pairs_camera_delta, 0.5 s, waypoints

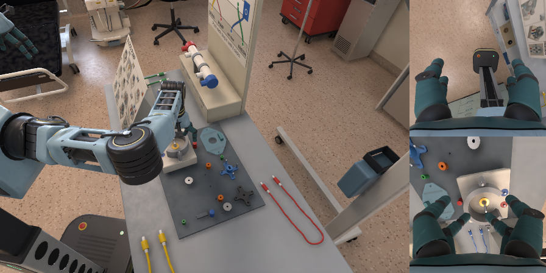R -94 4 904, 0 63 78, -98 17 -14, 93, tips 19 -54 131, 19 55 131, -19 21 131, -19 -22 131. L -693 -311 889, 0 63 78, 99 12 -10, 112, tips 19 66 131, 19 -66 131, -19 -66 131, -19 66 131. Base. Camera 848, 0 -63 -78

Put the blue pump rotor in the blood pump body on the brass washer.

R: position x=+123 y=+52 z=+1 rotation rx=+0.0 ry=-3.8 rz=-4.5 grip=-47 thumb thumb_x=+0 thumb_y=+25 thumb_z=+0 index index_x=+0 index_y=-25 index_z=+0 middle middle_x=+0 middle_y=+0 middle_z=+0 ring ring_x=+0 ring_y=+0 ring_z=+0 | L: position x=+0 y=+0 z=+0 rotation rx=+0.1 ry=+0.0 rz=+0.0 | base forward=+0 left=+0 turn_left=+0.0
